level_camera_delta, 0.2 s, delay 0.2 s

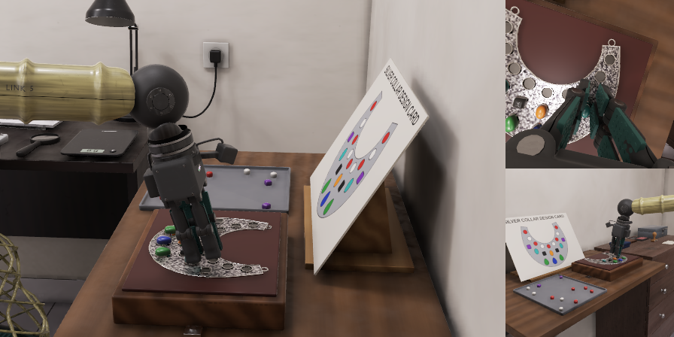R -71 456 898, 25 97 -2, -6 0 -100, 12. Base. Camera 1380, 0 35 94, 100 -1 0

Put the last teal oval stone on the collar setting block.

R500503500500500500496
